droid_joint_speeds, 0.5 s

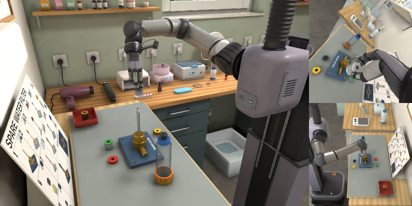R joints 146 70 45 107 -46 -67 -46, 434 -201 235, 0 -1 -100, 31 95 -1, 24, tips 13 20 104, 20 57 105, 5 56 105, -9 36 47. Torso joints 790. Base. Camera 652 501 533, -33 -83 -45, -93 37 -1

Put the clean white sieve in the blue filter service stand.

[-0.19, -0.31, 0.11, -0.06, 0.07, 0.23, 0.10, 0.88, 0.000, 0.000, 0.000, 0.000, 0.000, 0.000, 0.000, 0.000, 0.000, 0.000, 0.000, 0.000, -0.002, 0.000, 0.000, 0.000]
